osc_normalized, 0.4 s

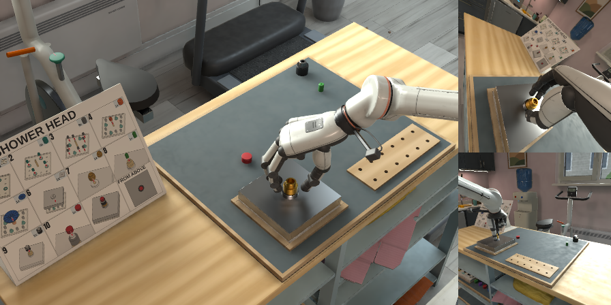R 530 165 951, 9 9 -99, 71 70 13, 41, tips 20 36 176, 34 98 178, 8 98 178, -14 59 85, -31 56 77. Base. Camera -119 938 2008, 54 -48 -69, -67 -75 0

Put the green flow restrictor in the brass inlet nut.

[0.012, -0.015, 0.116, 0.000, 0.000, 0.000, 0.40, 0.000, 0.000, 0.000, -0.001, -0.007, 0.002, 0.000, 0.000, 0.000, -0.002, 0.011, 0.032, 0.003, 0.004, 0.033, 0.000, 0.000, 0.000]
